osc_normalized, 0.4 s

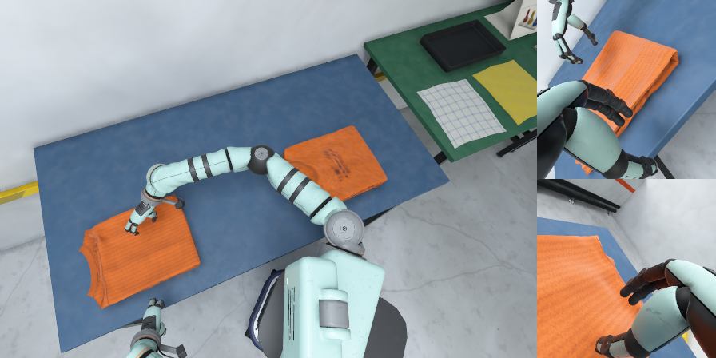R 666 -28 910, 7 19 -98, 36 91 20, 50, tips 13 8 104, 18 70 105, 3 71 106. L 468 174 921, -2 5 -100, -67 74 5, 50, tips 12 -8 104, 18 -71 105, 3 -70 105. Base. Camera 260 42 1821, 12 -39 -91, -91 -41 6

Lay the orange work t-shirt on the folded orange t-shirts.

[0.028, -0.213, 0.000, -0.064, 0.025, -0.086, -0.31, -0.001, -0.012, 0.000, 0.000, 0.000, 0.000, 0.006, 0.007, 0.000, 0.059, -0.110, 0.002, -0.049, -0.026, 0.327, -0.30, 0.000, 0.000, 0.000, 0.000, 0.000, 0.000, 0.000, -0.007, 0.000, 0.000, 0.000, 0.000]
